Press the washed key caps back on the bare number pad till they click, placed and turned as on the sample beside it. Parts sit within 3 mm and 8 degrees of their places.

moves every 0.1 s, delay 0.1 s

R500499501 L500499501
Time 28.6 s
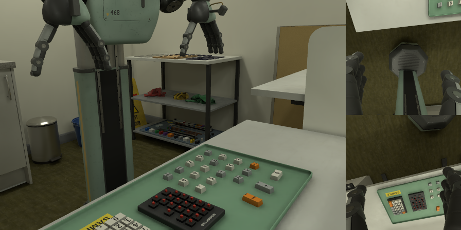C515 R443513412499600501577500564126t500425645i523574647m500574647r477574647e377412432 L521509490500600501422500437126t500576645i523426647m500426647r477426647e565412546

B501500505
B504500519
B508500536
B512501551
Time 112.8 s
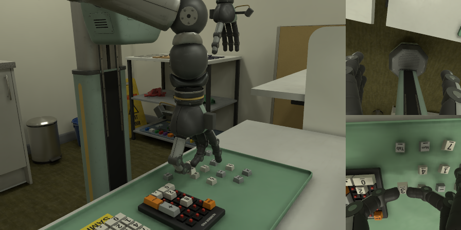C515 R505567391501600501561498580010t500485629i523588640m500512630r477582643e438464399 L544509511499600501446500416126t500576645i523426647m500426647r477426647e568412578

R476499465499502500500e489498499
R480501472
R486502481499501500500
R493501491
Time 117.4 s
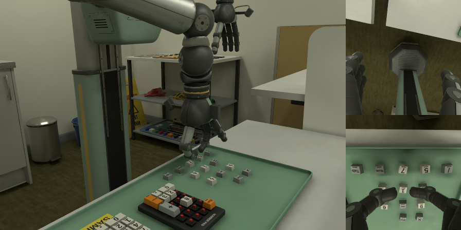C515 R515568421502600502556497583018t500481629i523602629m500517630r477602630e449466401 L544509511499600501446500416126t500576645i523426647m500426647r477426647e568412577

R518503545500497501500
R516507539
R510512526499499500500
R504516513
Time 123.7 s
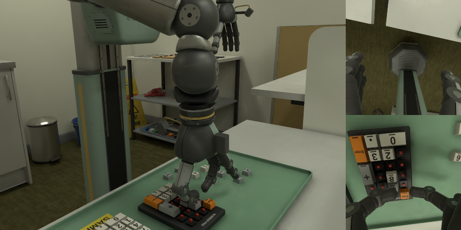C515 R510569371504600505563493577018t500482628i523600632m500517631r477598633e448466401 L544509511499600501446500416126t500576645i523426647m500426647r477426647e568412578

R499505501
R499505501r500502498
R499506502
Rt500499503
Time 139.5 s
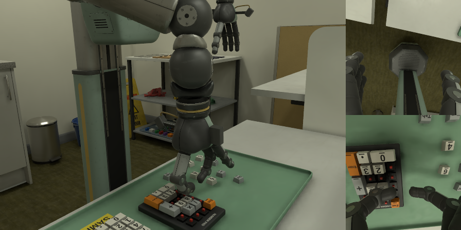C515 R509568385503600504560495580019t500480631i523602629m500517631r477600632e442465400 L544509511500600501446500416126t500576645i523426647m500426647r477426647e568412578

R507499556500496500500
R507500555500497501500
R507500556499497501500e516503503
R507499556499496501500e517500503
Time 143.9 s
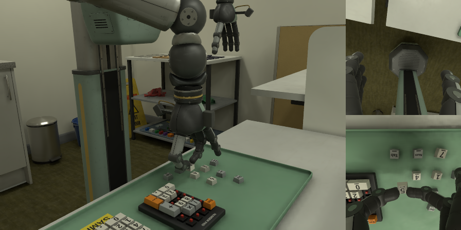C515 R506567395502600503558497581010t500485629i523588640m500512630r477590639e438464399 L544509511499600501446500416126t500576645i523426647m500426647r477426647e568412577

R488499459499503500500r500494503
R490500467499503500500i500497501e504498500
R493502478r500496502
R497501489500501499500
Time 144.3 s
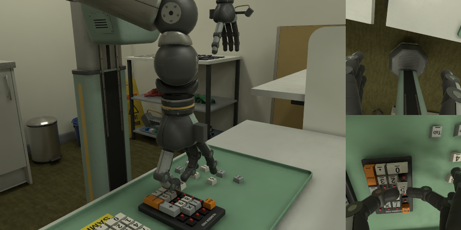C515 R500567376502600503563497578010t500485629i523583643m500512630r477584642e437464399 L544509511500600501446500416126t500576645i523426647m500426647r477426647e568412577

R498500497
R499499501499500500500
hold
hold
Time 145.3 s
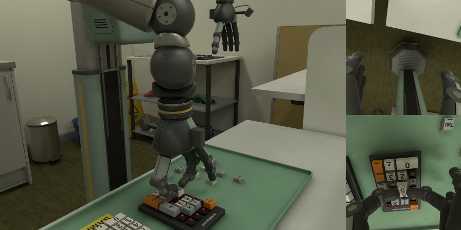C515 R500568374502600502563497577010t500485629i523582643m500512630r477583643e437464399 L544509511499600501446500416126t500576645i523426647m500426647r477426647e568412577

hold
R500501501
R500503501500499500500
R500504502
R500504502
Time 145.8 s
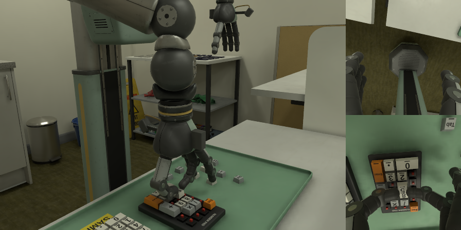C515 R500569374502600502562497578010t500485629i523582643m500512630r477583643e437465399 L544509511499600501446500416126t500576645i523426647m500426647r477426647e568412577

R500503501
R500502501
hold
hold
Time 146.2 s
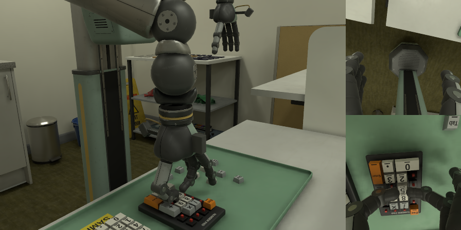C515 R500571374502600502562497578009t500485629i523582643m500512630r477583643e438465399 L544509511499600501446500416126t500576645i523426647m500426647r477426647e568412577

hold
Rt500502499m500498499
R499499501501500499500t500501500m500499500
Rt500499500m500501500
R499497501
R500493501501501499500t500498500m500502500
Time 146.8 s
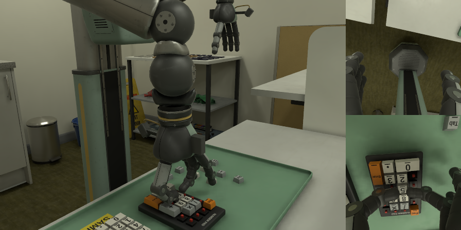C515 R500571374503600503562496578010t500485629i523582643m500512630r477583643e437466399 L544509511499600501446500416126t500576645i523426647m500426647r477426647e568412577

R501491502502501498500t500496500i500508496m500504500r500507496
R504494508t500497500i500514492r500512493
R508498513i500516490m500503500r500513492
R506501510i500512491r500512492
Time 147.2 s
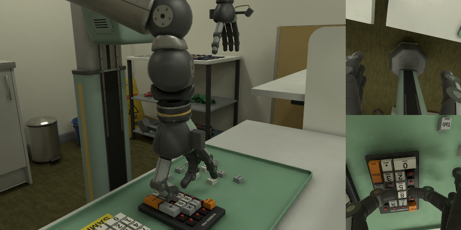C515 R501568375505600505563493577016t500482629i523589640m500515630r477589639e436465399 L544509511499600501446500416126t500576645i523426647m500426647r477426647e568412577

R502503505i500507494r500509493
R500504501i500503497
R499505501i500504496r500503497
R500505501i500504496
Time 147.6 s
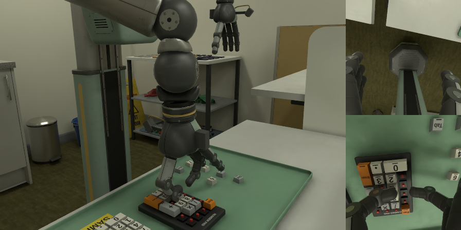C515 R503570377505600505563493577018t500481629i523598633m500517630r477601631e437466399 L544509511499600501446500416126t500576645i523426647m500426647r477426647e568412577

R500506502r500501499
R500506502r500504497
hold
Rt500499503r500502498
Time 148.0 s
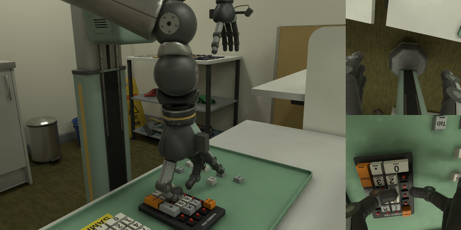C515 R503571377505600505563494577017t500482627i523598634m500517630r477602630e438466399 L544509512500600501446500416126t500576645i523426647m500426647r477426647e568412577

R500504502501500500500i500504496
Rt500498504
hold
R500502503t500497505
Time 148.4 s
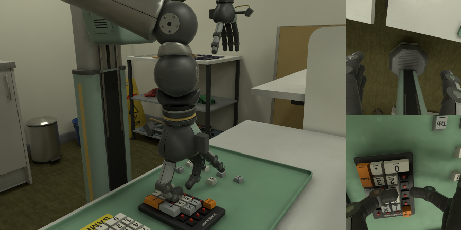C515 R503571377504600505563493577017t500483627i523597634m500517630r477603629e438466399 L544509512499600501446500416126t500576645i523426647m500426647r477426647e568412577

R501496505
R503489510t500497505i500504497
R510490525500499500500
R518493540499498500500t500501499e512497500
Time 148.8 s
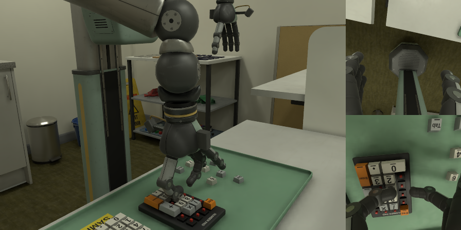C515 R504569380504600505563493577020t500480632i523598633m500517630r477603629e438465399 L544509511499600501446500416126t500576645i523426647m500426647r477426647e568412577

R522497548499498501500t500502497i500504496
R523498550499498501500
R523500551499498501500i500504497
R523500550499498501500i500503498
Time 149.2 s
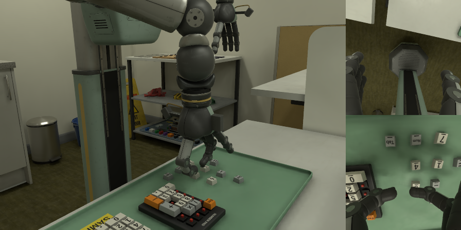C515 R512568397503600504561495579018t500481630i523599632m500517630r477603629e443465400 L544509512499600501446500416126t500576645i523426647m500426647r477426647e568412578

R522502548499498501500i500503497
R519505543499498501500e530505509
R513512529i500502498e523506508
R506516514
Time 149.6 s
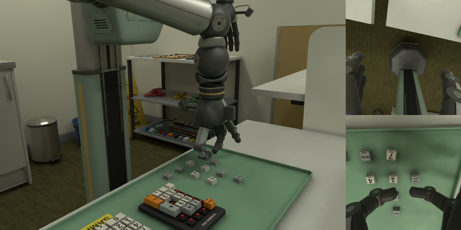C515 R522569417501600502559498581018t500481629i523600631m500517630r477603629e455468403 L544509511499600501446500416126t500576645i523426647m500426647r477426647e568412578

R500512505500500500500
hold
R500499501
hold
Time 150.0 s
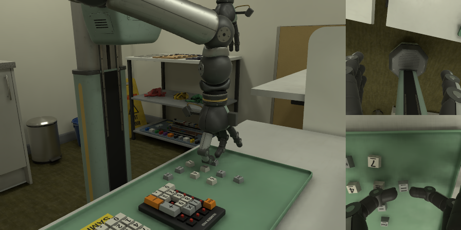C515 R524574421501600502559498581018t500481629i523601631m500517630r477603629e458470404 L544509511499600501446500416126t500576645i523426647m500426647r477426647e568412577

hold
hold
R499500500
hold
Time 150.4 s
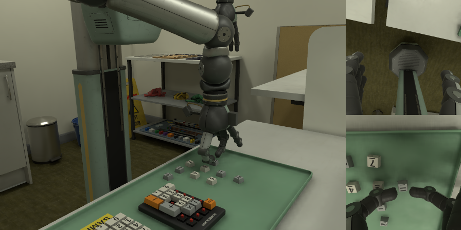C515 R524574421501600502559498581018t500481629i523601631m500517630r477603629e458470404 L544509512499600501446500416126t500576645i523426647m500426647r477426647e568412577

hold
hold
R499502501t500503500i500502498m500497500
R499504502t500505500m500495500
R499503502500499500500
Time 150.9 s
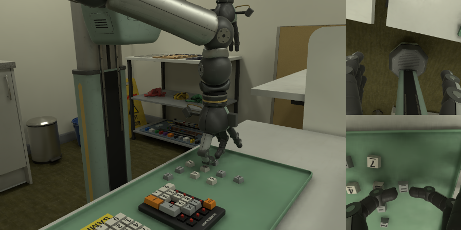C515 R524575421501600502559498581016t500482629i523601631m500516630r477603629e458470404 L544509512499600501446500416126t500576645i523426647m500426647r477426647e568412577

R500500501t500500499i500502498m500499500
Rt500501499i500500499m500497498r500497503
Rt500502499i500497503m500495498r500494505
Ri500495504r500494505
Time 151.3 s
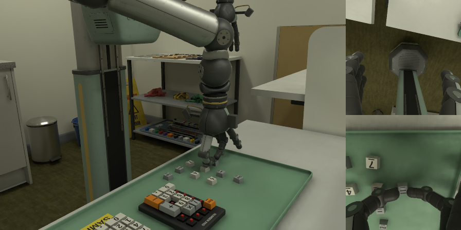C515 R524576421501600502558498582010t500485628i523599632m500513630r477602630e459471404 L544509512499600501446500416126t500576645i523426647m500426647r477426647e568412577

R499498501t500503499i500495504r500494505
R499490500i500496503m500495498r500494505
R499481497i500496503r500494505
R495479483500501500500t500504498
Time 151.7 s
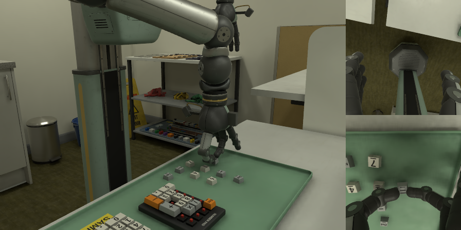C515 R524572420501600502558498582010t500485629i523593637m500512630r477594637e458469404 L544509511499600501446500416126t500576645i523426647m500426647r477426647e568412577

R491481467
R487489455500502500500i500498501
R486495449
R486499447500502500500i500498501e490496497
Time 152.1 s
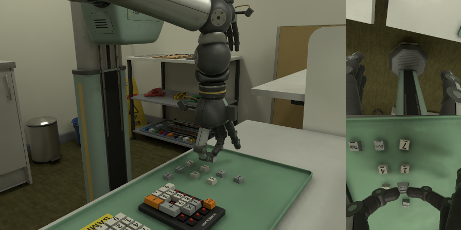C515 R519567402501600502560497580010t500485629i523590639m500512631r477591639e450466401 L544509511499600501446500416126t500576645i523426647m500426647r477426647e568412577

R486499447i500496502e493495499
R486499448500502500500e498498500
R486499448i500495503e502499502
R486499450500501500500i500495502
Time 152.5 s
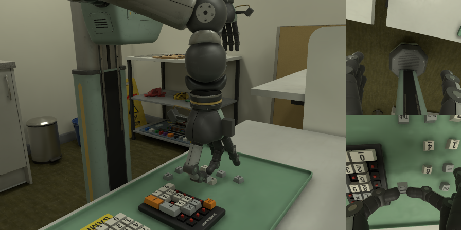C515 R513567382502600503562497579010t500485629i523587641m500512631r477591639e448464401 L544509511500600501446500416126t500576645i523426647m500426647r477426647e568412577

R488498455499502499500
R490501465
R493502474499501500500
R496501487
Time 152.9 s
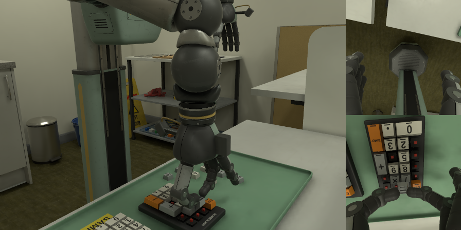C515 R508568363503600503563496577010t500485629i523582643m500512631r477591639e451465401 L544509511500600501446500416126t500576645i523426647m500426647r477426647e568412577

hold
hold
hold
hold
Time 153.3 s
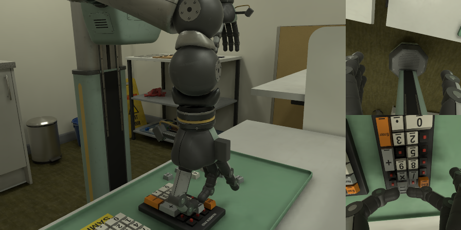C515 R508568361502600503563496577010t500485629i523582643m500512631r477591639e453466402 L544509511499600501446500416126t500576645i523426647m500426647r477426647e568412578

hold
R500500502
R500502502
R500504502
R499504502
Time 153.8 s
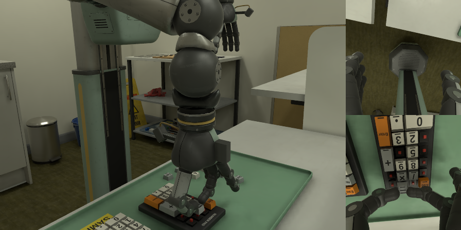C515 R508569361502600502564497577010t500485629i523582643m500512631r477591639e453467402 L544509511499600501446500416126t500576645i523426647m500426647r477426647e568412578

R499503502
R500502501
hold
hold
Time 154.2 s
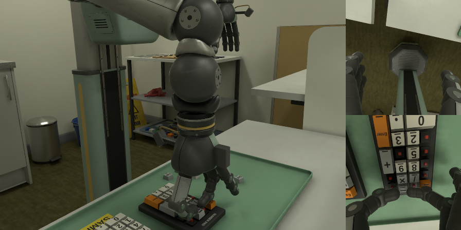C515 R508571361502600503564497577009t500486628i523582643m500512631r477591639e453468402 L544509511499600501446500416126t500576645i523426647m500426647r477426647e568412578

hold
Rt500501499m500497498
R500499501501500499500t500500501m500499500
Rt500499500m500501500
R499498501t500499500
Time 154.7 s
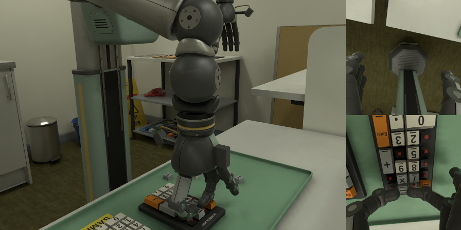C515 R508571361503600503563496577009t500485628i523582643m500512631r477591639e453468402 L544509511499600501446500416126t500576645i523426647m500426647r477426647e568412577

R499494502501500499500t500498500m500502500
R500491503502500498500t500496500i500509495m500504500r500506496
R504493508t500497500i500512493r500506495
R508497512i500516490r500505496
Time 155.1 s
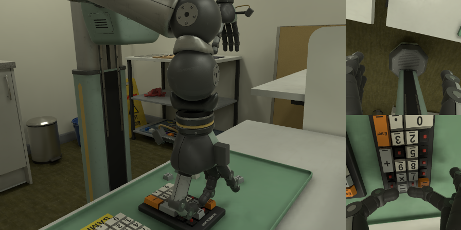C515 R508569362505600505563493577015t500483629i523586640m500515631r477593637e452467402 L544509511499600501446500416126t500576645i523426647m500426647r477426647e568412578

R507501510i500512491r500504497
R502503505i500508494r500505496
R499504502i500504496
R499505501i500503498r500504497
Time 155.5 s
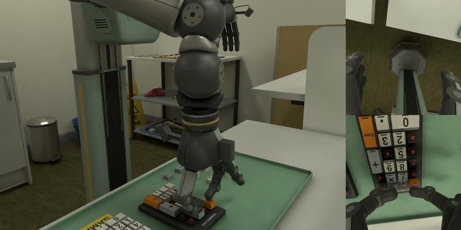C515 R511570364505600505563493577017t500482628i523600631m500517631r477596635e453468402 L544509511499600501446500416126t500576645i523426647m500426647r477426647e568412578

R500505501r500504497
R500506502r500504497
R500506502t500498503r500504496
hold
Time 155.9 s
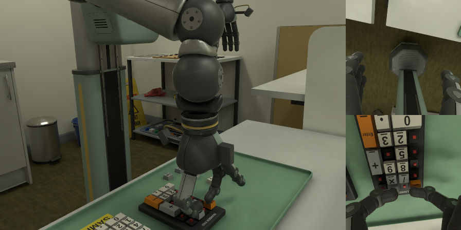C515 R511571364505600505564493577016t500483627i523603629m500517630r477600632e454469402 L543509512500600501446500416126t500576645i523426647m500426647r477426647e568412577

hold
R500496504t500497504
R502490508
R507490522
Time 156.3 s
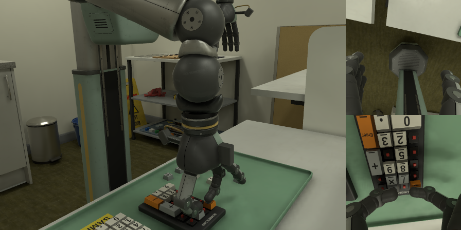C515 R511570365505600505563493577018t500481629i523603629m500517631r477602629e453468402 L544510511499600501446500416126t500576645i523426647m500426647r477426647e568412577

R512493537499499501500t500500499
R515496546t500501499e501496500
R517498549499500501500
R517499549499500501500
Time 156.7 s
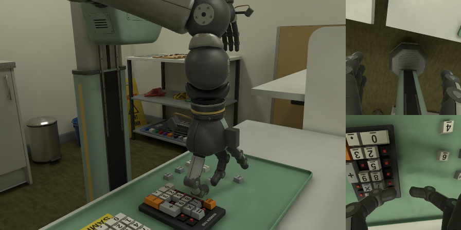C515 R516568378504600504563494578019t500481629i523603629m500517631r477602629e451466401 L544509511499600501446500416126t500576645i523426647m500426647r477426647e568412578

R516500549499499501500
R515503545499499501500
R513507539
R509512527
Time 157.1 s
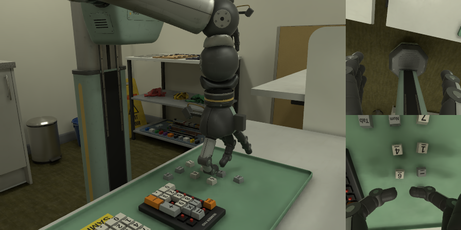C515 R524569400502600502562497578018t500481629i523603629m500517631r477602629e456468403 L544509511499600501446500416126t500576645i523426647m500426647r477426647e568412577

R503515513500500500500
R500510504
hold
hold
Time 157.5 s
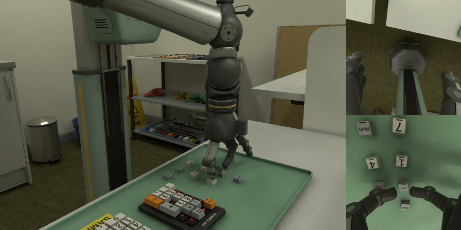C515 R526574405502600502562498578018t500481629i523603629m500517631r477602629e458471404 L544509511499600501446500416126t500576645i523426647m500426647r477426647e568412577

R499499501
R500500501t500502500m500498500
R500502502t500505500m500495500
R499503502m500495500
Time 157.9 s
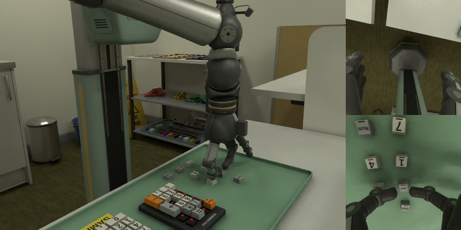C515 R526575405502600502562497578015t500483629i523603629m500515631r477602629e458471404 L544509511499600501446500416126t500576645i523426647m500426647r477426647e568412577

Rt500505500m500496500
R499500501t500501498i500499501m500497498r500499501
Rt500502498i500496504m500495497r500495504
Ri500493506r500494505
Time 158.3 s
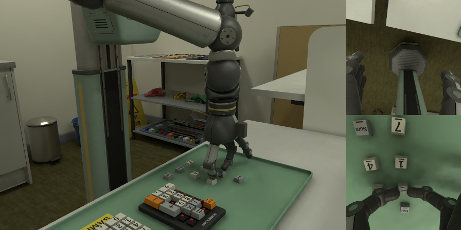C515 R526576406502600502562497578010t500485629i523601630m500512630r477601630e458471404 L544509512499600501446500416126t500576645i523426647m500426647r477426647e568412577

Rt500503498i500493506m500495498r500494505
R500497501i500493505r500494505e506497501
R500489500r500493505
R498481497i500496502r500493504
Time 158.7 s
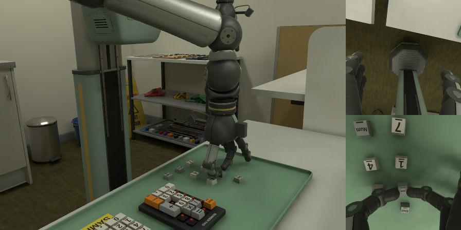C515 R526575405502600502562498578010t500485629i523593637m500512630r477595635e458471404 L544509511499600501446500416126t500576645i523426647m500426647r477426647e568412577

R489479484i500494504r500493504
R482481469i500493504r500493504
R477489458500501501500
R474496452
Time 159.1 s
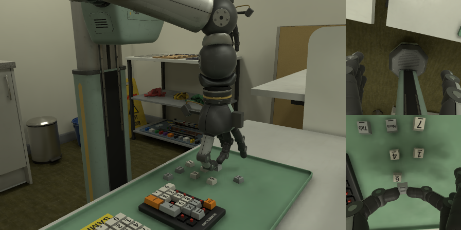C515 R519567393501600502563498578010t500485629i523586641m500512631r477585641e451466401 L544509512499600501446500416126t500576645i523426647m500426647r477426647e568412577

R473499451i500496502r500497502
R473499451499500500500e490495498
R475499454
R476499457499501500500
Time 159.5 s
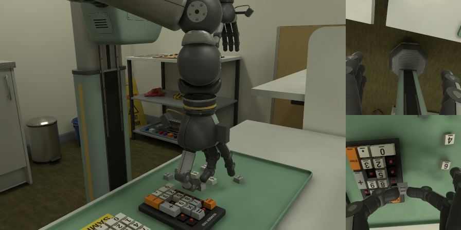C515 R509567374501600502563498578010t500485629i523583643m500512631r477583643e447465400 L544509511499600501446500416126t500576645i523426647m500426647r477426647e568412577

R481500467
R486502476
R493501488
hold
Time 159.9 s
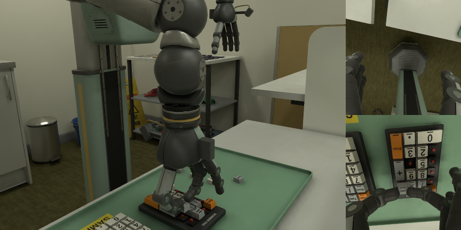C515 R501568361501600502564498577010t500485629i523582643m500512631r477582643e446465400 L544509511499600501446500416126t500576645i523426647m500426647r477426647e568412578

hold
hold
hold
hold
R500501501500501500500
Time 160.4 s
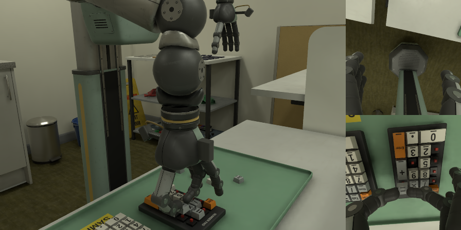C515 R501568360501600501563498577010t500485629i523582643m500512631r477582643e446465400 L544509511499600501446500416126t500576645i523426647m500426647r477426647e568412578

R499502502500502500500
R499503502
R499504502
R500503502
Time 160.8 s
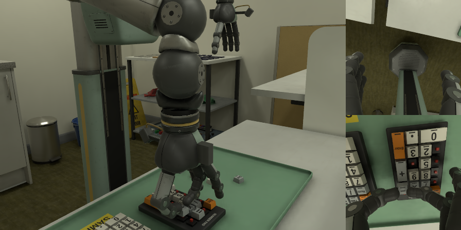C515 R501570361501600502565498576010t500485629i523582643m500512631r477582643e447466400 L544509511499600501446500416126t500576645i523426647m500426647r477426647e568412578

R500501501
R500500501
hold
hold
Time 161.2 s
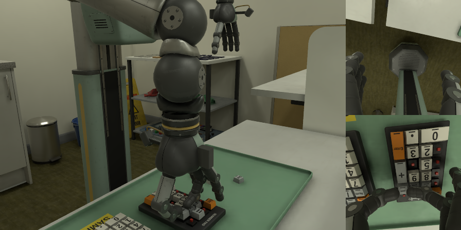C515 R501571361501600502565498576010t500485629i523582643m500512631r477582643e447467401 L544509511499600501446500416126t500576645i523426647m500426647r477426647e568412578

hold
hold
hold
R499498502
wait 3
